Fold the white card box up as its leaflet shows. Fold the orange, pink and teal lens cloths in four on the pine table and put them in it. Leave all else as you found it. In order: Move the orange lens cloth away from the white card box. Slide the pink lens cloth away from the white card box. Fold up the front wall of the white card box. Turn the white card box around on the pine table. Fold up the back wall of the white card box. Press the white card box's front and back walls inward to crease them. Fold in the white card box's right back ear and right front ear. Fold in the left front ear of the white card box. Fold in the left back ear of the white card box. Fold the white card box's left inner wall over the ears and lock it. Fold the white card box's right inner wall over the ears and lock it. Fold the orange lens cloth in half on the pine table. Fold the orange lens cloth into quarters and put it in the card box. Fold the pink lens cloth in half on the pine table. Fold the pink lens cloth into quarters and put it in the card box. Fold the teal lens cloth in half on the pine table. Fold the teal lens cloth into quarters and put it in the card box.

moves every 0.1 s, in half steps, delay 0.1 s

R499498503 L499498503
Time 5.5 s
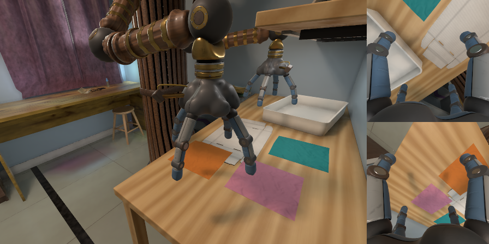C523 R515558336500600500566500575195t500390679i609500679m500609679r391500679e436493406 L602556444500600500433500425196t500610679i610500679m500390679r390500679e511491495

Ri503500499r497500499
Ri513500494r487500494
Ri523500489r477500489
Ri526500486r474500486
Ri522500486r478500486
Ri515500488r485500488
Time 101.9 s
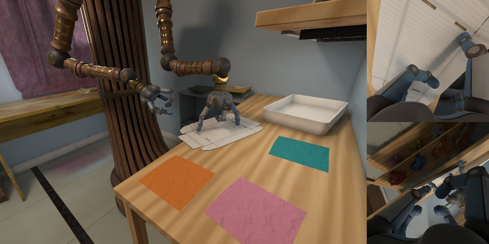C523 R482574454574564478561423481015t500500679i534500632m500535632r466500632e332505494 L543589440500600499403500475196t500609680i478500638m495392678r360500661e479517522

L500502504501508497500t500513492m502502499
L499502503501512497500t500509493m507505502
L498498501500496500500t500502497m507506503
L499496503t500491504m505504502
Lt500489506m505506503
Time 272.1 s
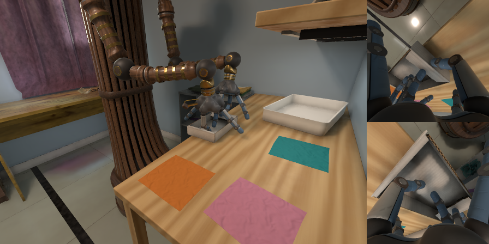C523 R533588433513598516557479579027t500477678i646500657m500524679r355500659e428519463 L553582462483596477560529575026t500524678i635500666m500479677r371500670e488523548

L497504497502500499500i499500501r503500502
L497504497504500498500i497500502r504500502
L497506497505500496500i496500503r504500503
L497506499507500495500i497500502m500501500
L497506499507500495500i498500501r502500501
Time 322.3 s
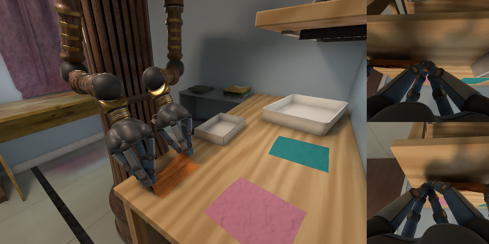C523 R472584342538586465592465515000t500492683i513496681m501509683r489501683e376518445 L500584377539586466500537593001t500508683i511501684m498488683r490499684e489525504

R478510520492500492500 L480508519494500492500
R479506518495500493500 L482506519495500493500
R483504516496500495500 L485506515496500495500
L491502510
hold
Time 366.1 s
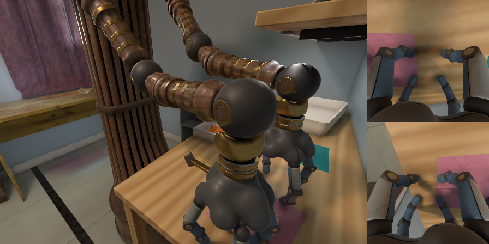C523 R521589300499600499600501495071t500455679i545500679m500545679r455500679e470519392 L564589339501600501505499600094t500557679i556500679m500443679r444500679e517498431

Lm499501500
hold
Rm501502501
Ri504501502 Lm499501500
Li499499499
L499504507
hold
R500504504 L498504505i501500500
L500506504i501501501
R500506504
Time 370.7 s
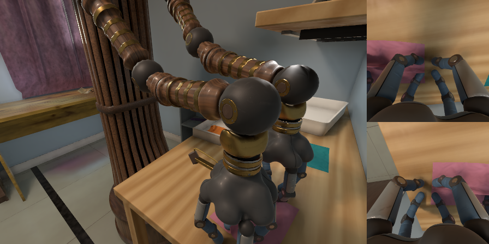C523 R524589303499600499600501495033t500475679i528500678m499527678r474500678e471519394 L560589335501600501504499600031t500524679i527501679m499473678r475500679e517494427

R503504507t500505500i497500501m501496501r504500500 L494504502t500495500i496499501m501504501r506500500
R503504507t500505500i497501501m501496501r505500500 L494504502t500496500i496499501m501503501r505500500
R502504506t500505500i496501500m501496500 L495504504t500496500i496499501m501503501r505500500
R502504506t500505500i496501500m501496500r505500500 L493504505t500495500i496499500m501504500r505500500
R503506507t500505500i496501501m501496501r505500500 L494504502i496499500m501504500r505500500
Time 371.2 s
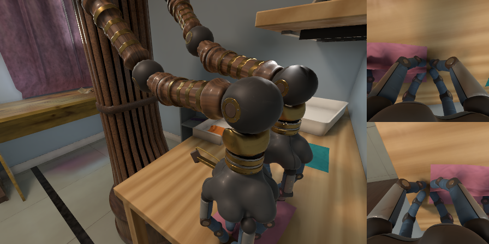C523 R525589303499600499600501495018t500483679i521499678m500520678r480500679e471519394 L559589334501600501504499600017t500517679i518501678m499480678r483500679e517493427

R504506509t500505500r505500500 L494504502t500495500i496499501m501504501r505500500
R503506507t500505500i497501501m500496501r505500500 L494504502t500495500i496500501m501504501r505500500
Rt500505500i496501501m500496501r505500500 L495506504t500495500i496500501m500504501r505500500
Rt500505500m500496500r505500500 Lt500495500i496500501m500504501r505500500
Rt500505500i496500500m500495500r505500500 L497506508t500494499i495499500m500505500r506500499
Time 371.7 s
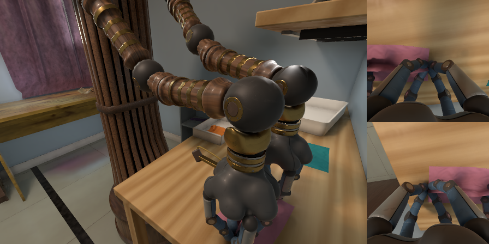C523 R526589304499600499600501495004t500489679i515500679m500513679r487500679e471519394 L558589334502600501504499600006t500512680i513501679m500486679r488500680e517491426

Rt500506499i495500500m500495500r506500499 L497506508t500493499i494499500m500506500r508500501
Rt500507500i494500500m500494500r507500499 L499506507t500491499i492499500m501502499r509500500
R500508504t500508499i493500499m500493500r509500500 Lt500490498i490499499r509500498
Ri498501499m501498499r510500500 Li489500497m501508496r507500497
Ri494501497m501494497r511499498 L498510505t500487492i486500491m501516492r516501492
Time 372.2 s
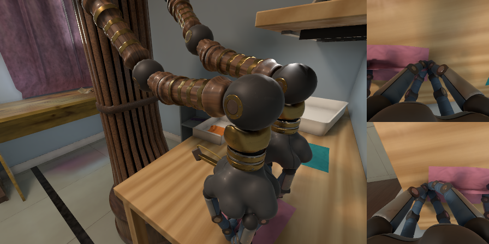C523 R526588304499600498600501495001t500491683i514499682m500512682r489500683e471519394 L558588334502600501505499600006t500510683i510500683m498485681r490499683e517492426

Rt500513494i486501493m500486492r514500491 Lt500483489i480500486m502523488r523501488
Rt500518491i479500489m499479488r520500486 Lt500480487i476500484m501526485r528501485
Rt500521489i476501486m500475485r524500483 Lt500480488
Lm501524486
hold
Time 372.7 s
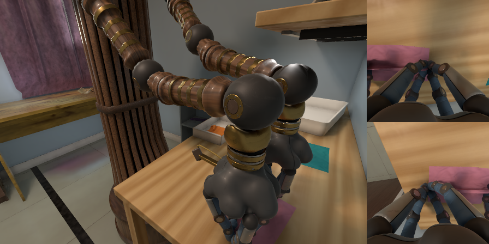C523 R526588304499600498600501495000t500492683i512499681m499511681r489501682e471519394 L558588334502600501504499600003t500510682i511501682m499488681r492499683e517492426

R500510504
R498506505499500498500 L497506508497500499500
R498502505496500495500 L497502508494500496500
R498496505494500492500 L497496508492500492500
R498492505493500490500 L497492508492500492500
R496486506493500490500 L497488508490500491500
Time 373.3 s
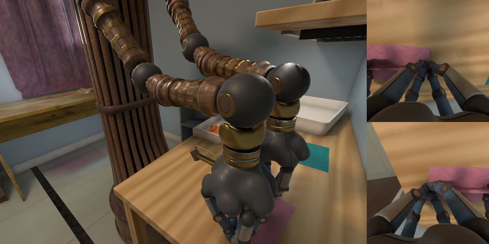C523 R526588304504600494600496495000t500492683i512499681m499511681r489501682e468522398 L558588334505600496504503600003t500510682i511501682m500488681r492499683e512501431

R496482506492498491500 L496484506488500492500
R495482504491500489500 L497482508488500492500
R495482504489500490500 L496482506489500490500
R496484506489500490500 L496484506489500490500
R496484506488500488500 L496484506488500488500
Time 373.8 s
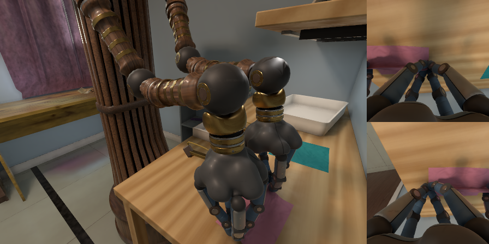C523 R525583305514598485599486496000t500492683i512499681m499511681r489501682e461528404 L557583335513598486505514599003t500510682i511501682m500488681r492499683e505512441

R496484506488500488500 L497484508488500488500
R494482507489500490500 L497484508487500490500
R496480506489500490500 L496482506487500490500
R494480507489500490500 L495482509489500490500
R492478508489500490500 L493478509491500489500
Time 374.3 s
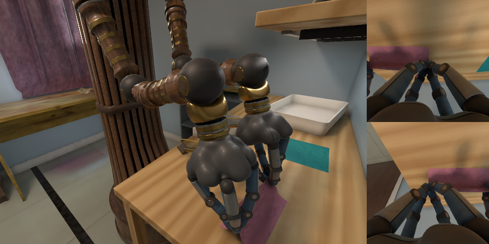C523 R524578306523594475597475498000t500492682i512499681m499511681r489501682e451533409 L557579336523594475507524597003t500510682i511501682m500488681r492499683e500520450

R489476509489498490500 L490476511489498490500
R487476510490498491500 L488476514490498491500
R488474512492498492500 L487474516492498492500
R490476511492498492500 L488476514492498492500
R491480508493500494500 L490482513493500494500
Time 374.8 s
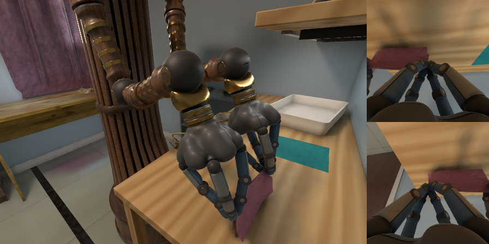C523 R522572308531589467595468502000t500492682i512499681m499511681r489501682e441537413 L554572338531589467508532594003t500510682i511501682m500488681r492499683e496526459

R494488507497500497500 L495488509
hold
hold
hold
hold
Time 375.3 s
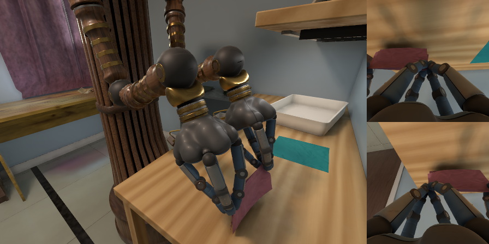C523 R521571308532588466594467503000t500492682i512499681m499511681r489501682e439537414 L553571339532588466509533594003t500510682i511501682m500488681r492499683e496527460

hold
L502498504
hold
R499498503
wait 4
R490498507 L491498508499498498500
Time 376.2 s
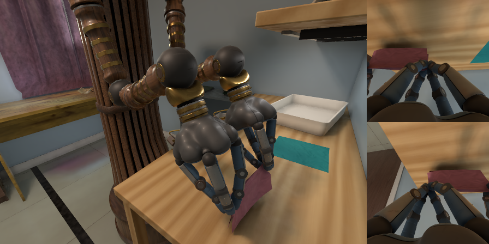C523 R521570308532588466594467503000t500492682i512499681m499511681r489501682e439537414 L553571339532588466509533594003t500510682i511501682m500488681r492499683e496527460

R481498512499498498500 L482498514
R474498516 L475498517499498498500
R471498519 L471498519
R469498520497498499500 L470500522499498498500
R469500520497496499500 L468500522
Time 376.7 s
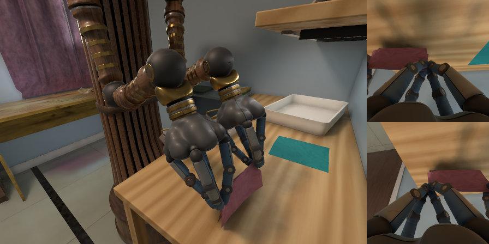C523 R515570312534588465594466505000t500493682i512499681m499511681r489501682e430539416 L547570343534588466507534594003t500510682i511501682m500488681r492499683e493529465

R467500521 L465500524499498498500
R464500522499498498500 L465500526499496498500
R463500525499496498500 L464500527
R463500525497496499500 L461500526497498499500
R462500523497496499500 L462500527497496499500
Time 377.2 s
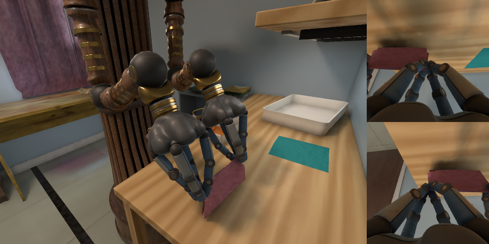C523 R505571318536587465593465508000t500493682i512499681m499511681r489501682e415541418 L537571349536587465506535593003t500510682i511501682m500488681r492499683e491533474

R463504525499496498500 L462502527499496498500
R463510525498496496500 L462508527499496498500
R463518525498496496500e425496504 L462516527497496497500
R463522525497496497500 L463522529497496497500
R465524526497496497500 L464522528
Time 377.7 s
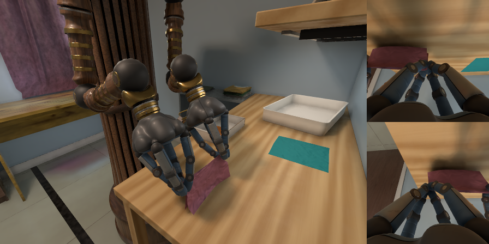C523 R496575324539585465592463512000t500493682i512499681m499511681r489501682e396540420 L527574356539585465503537593003t500510682i511501682m500488681r492499683e489537483

R465526526498498496500 L464524528498498496500
R467526525498500496500 L466526528
R467524525497500497500 L468524527497500497500
R470520526 L469522529497500497500
R470518526499500498500 L471520528
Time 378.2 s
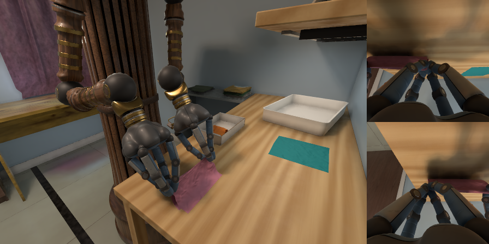C523 R487581331541583463591461513000t500493682i512499681m499511681r489501682e379537423 L517581363542583463503539592003t500510682i511501682m500488681r492499683e489539492

R472514525498500496500 L471518528499500498500
R472512525 L470514526
R474510524 L472512527499500498500
R475510524 L475508524
R478506520497500499500 L477508523
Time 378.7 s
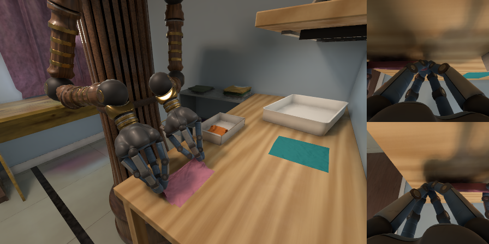C523 R480585337542582462590460514000t500493682i512499681m499511681r489501682e367532427 L510585370543582463504540592003t500510682i511501682m500488681r492499683e489540500

R479504518 L478506520
R483504516 L482504519
R490502511 L490502513497500499500
hold
R499498503 L501498502500500500500
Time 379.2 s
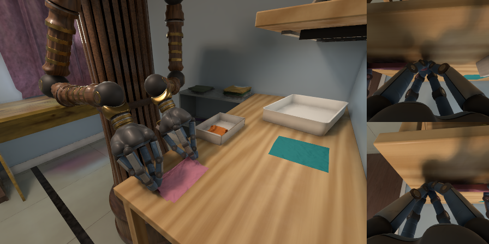C523 R477586340543582461590459514000t500493682i512499681m499511681r489501682e362530429 L506586374543581462504541591003t500510682i511501682m500488681r492499683e489541503

hold
hold
R498498501m501477486r524499485 L502498504t500481489i475499485m500523486r525501486
R497498499t500510493i486501490m501485490r515499489 L502498506t500489492i484499489m500515490r516501491
R495498498t500495496i501501495m501502495r498499494 L505498507t500504496i501499495m500499496r495501499
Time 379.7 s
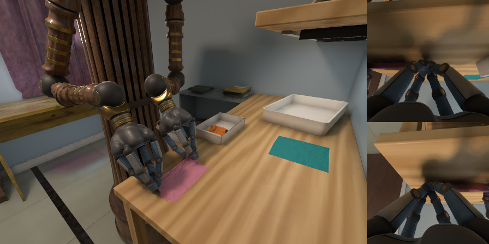C523 R476586340543582462590459514000t500493682i512499681m499511681r489501682e362530429 L506586374543582462504540591003t500510682i512501682m500487681r493499682e489541503

R494496496t500484497i512501498m501513498r482499500 L506498508t500514499i516499500m500488498r487501496
R494496496t500481498i514501499m500515499r486499499 L505498511t500514499i516499499m500486499r480501496
R493496499t500486500i512500501m500514501r489499500 L502496510t500511500i513499499r478500500
R492496501i506500501m500506501 L500496511t500504499i505500498m500494501r489500500
R490496502t500499500 L498496512i501500499
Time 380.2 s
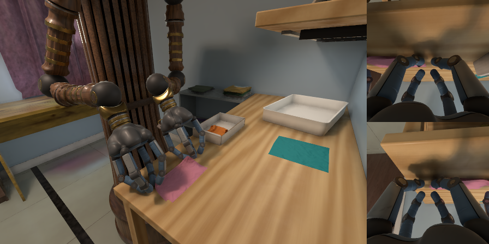C523 R475586339543582461590460514033t500474679i526500678m500526679r475500679e361530429 L507586376543582462504540591032t500525679i526500679m500474679r472500680e490541505

R487496506 L494496516
R482496508 L491496519i499500500m500501500r501500500
R479494511i499500500 L487496521
R478492514 L485494522
R478492514 L486492523
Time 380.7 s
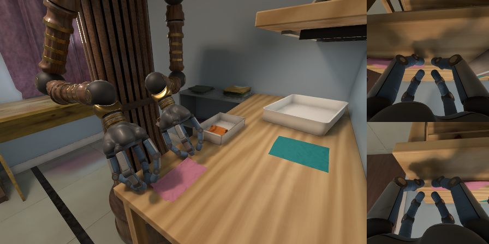C523 R470584341543582461590460514033t500474679i526500679m500526679r474500679e356527431 L505585380543582462504541591032t500525679i526500679m500474679r474500679e491541509

R478488514 L486488523
R481484511 L489484520
R486480508 L491480515
R490478507e485490496 L496478511
R493478503e489492494 L497478508
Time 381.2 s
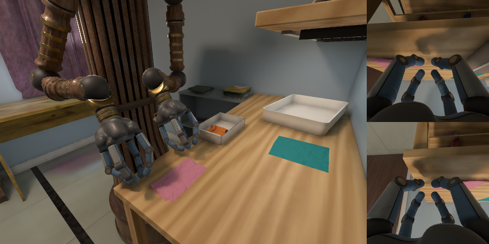C523 R465580343543582461590460514033t500474679i525500679m500526679r474500679e351524432 L502580384543582462504541591031t500525679i526500679m500475679r474500679e491541512

R498486501 L498486505
R501494502
hold
hold
R491494493503500503500 L499496498503502501500
R482492484505500507500 L499492492505506502500
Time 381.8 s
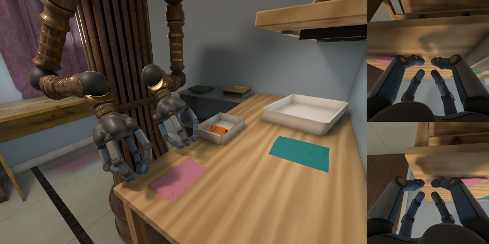C523 R464579343542582462590460514033t500474679i525500679m500526679r474500679e351524431 L502579385543582462504540592031t500525679i526500679m500475679r474500679e491541511

R479490476508498508500 L496490486508508503500
R475488472508498509500 L495490483511510504500
R471488467509500511500 L497488482511510506500
R468488466507500512500 L496488480511512506500
R468486466507500512500 L497488482513512505500
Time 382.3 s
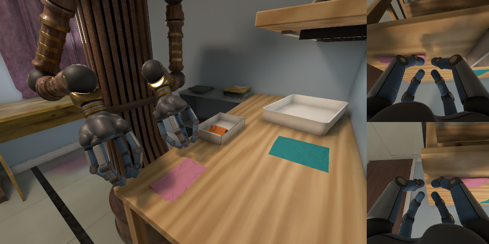C523 R457576335536588469593466512033t500474679i525500679m500526679r474500679e355526425 L501576380537587466511532594031t500525679i526500678m500475679r474500679e489541503

R465486465510500513500 L496486480513512505500
R467486464510498513500 L494486481511512506500
R467486464510498513500 L494488481511512504500
R469488470509500511500 L496488480511510504500e486492458
R473488472508500509500 L497486484511510504500
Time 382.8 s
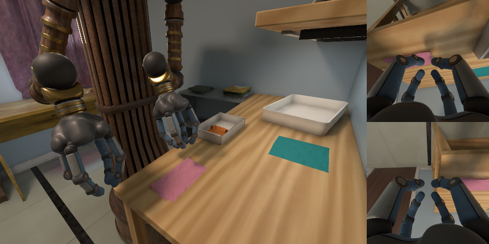C523 R447573325526594478597476510033t500474679i525500679m500526679r474500679e363530416 L499574374530592473521522595031t500525679i526500678m500475679r474500679e487539492

R476488475507500510500e521506469 L494488487509508505500
R481492482504500509500 L498492490508506503500
R490494491
L498498501
R499498503
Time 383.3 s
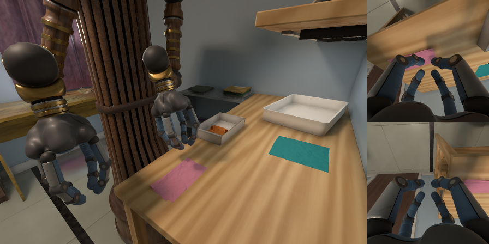C523 R442572320520597483598482510033t500474679i525500679m500526679r474500679e366531411 L498572371526594478526516595031t500525679i526500678m500475679r474500679e485537486

hold
Lt500501500i501500501m500499500r499500500
L501498502t500513504i517500506m500488504r483500505
Lt500539508i556500508m500461508r445500508
Lt500560506i597500492m500434504r403500492
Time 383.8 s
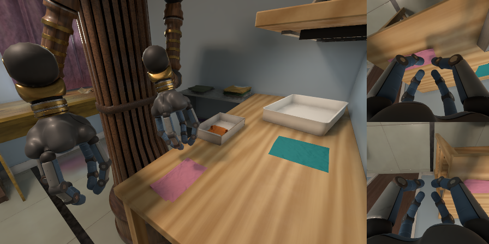C523 R442572320520596483598482510033t500474679i525500679m500526679r474500679e366531411 L498572371526594478525516595045t500533681i535500682m500468681r465500682e485537486

Lt500564498i597500476m500430496r403500476
Lt500546492i566500472m500450492r434500472
Lt500526492
Li513500489r487500490
Li506500495
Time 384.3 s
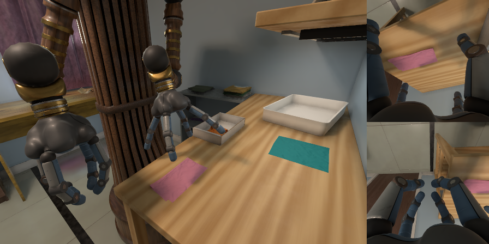C523 R442572320520596483598482510033t500474679i525500679m500526679r474500679e366531411 L498572371526594478525516595196t500609679i641500661m500392679r359500661e485537486

Lt500501500r496500497
Lt500499500
Lt500493500m500503500
L500498500500502500500t500488500m500508500
L499498498501504502500t500488500m500512500
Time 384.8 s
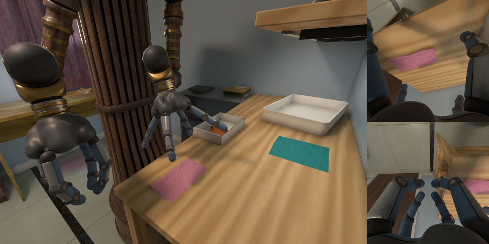C523 R442572320520596483598482510033t500474679i525500679m500526679r474500679e366531411 L498572371526594478526516595194t500606679i646500657m500392679r354500657e485537486

L498498496503504501500t500491500m500511500
L500500496503504501500t500494500m500511500
L499500494501504502500t500495500m500511500
L499498494502504504500t500495500m500511500
L499498494503504503500t500494500m500511500
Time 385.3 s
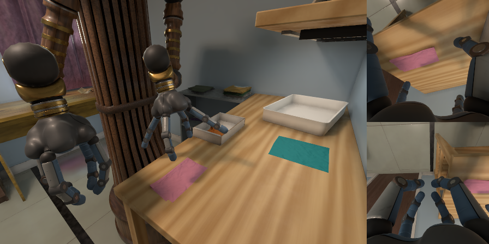C523 R442572320520596483598482510033t500474679i525500679m500526679r474500679e366531411 L498572369523595478529514595162t500592679i646500657m500411679r354500657e485536483

L499498494503504501500t500493500m500511500
L499500494503506501500t500492500m500511500
L499500494503506503500t500492500m500511500
L499500494503506503500t500492500m500511500
L499500492503506503500t500492500m500512500
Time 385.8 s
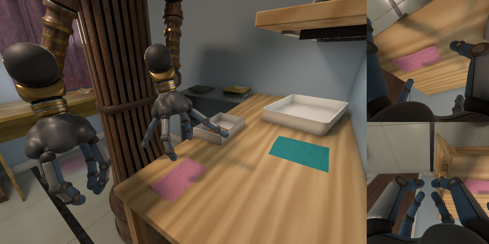C523 R442572320520596483598482510033t500474679i525500679m500526679r474500679e366531411 L498572367520596481534512593135t500581679i646500657m500427679r354500657e485535480

L501498491503506503500t500492500m500512500
L501500491503506503500t500492500m500512500
L499502494503506503500t500491500m500512500
L499500494503506503500t500489500m500513500
L499500492503506503500t500488500m500513500
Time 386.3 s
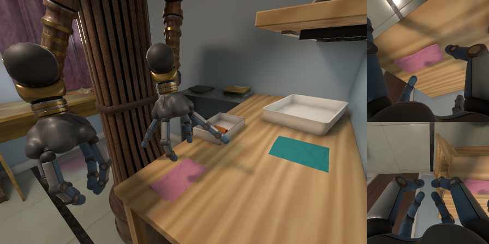C523 R442572320520596483598482510033t500474679i525500679m500526679r474500679e366531411 L497573364517597483539509592104t500568679i646500657m500445679r354500657e485534475

L499502492503506503500t500488500m500513500
L499502492503506503500t500488500m500506500
L499502492503508503500t500487500m500506500
L501502491503508503500t500487500
L501502493503506503500t500499499m500504499
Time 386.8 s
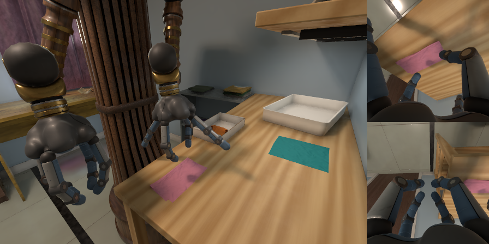C523 R442572320520596483598482510033t500474679i525500679m500526679r474500679e366531411 L497574361513598486545507589070t500548679i646500657m500458679r354500657e485532471

L499502494503506503500t500496498i497500502m500509497r502500502
L499502494503508503500t500496500i501500500m500501500r501500500
L499504494503508503500t500494499i499500501m500505498r501500501
L499504494505506502500t500492498i496500504m500509496r504500503
L499504494505506502500t500499501i501500500m500497501r497500497
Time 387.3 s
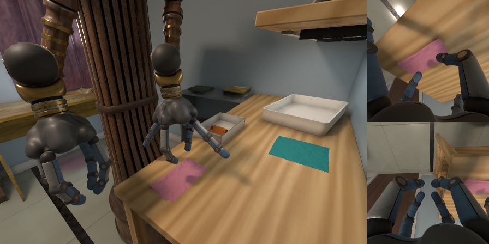C523 R442572320520596483598482510033t500474679i525500679m500526679r474500679e366531412 L497575359510599489550504586056t500540678i645500658m500465677r357500660e485530467

L499504494503508503500
L499504494503508503500
L500504496503506503500
L498504496503506503500
L498506496504506505500
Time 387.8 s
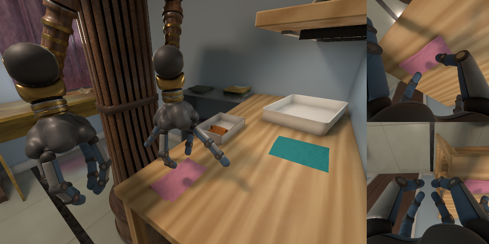C523 R442572320520596483598482510033t500474679i525500679m500526679r474500679e366531412 L497577356507600493556502583059t500540679i645500659m500461679r354500658e486528463

L498504494503506503500
L500504496503506503500
L500506496503506503500
L500508496501504502500
L499510498501504502500
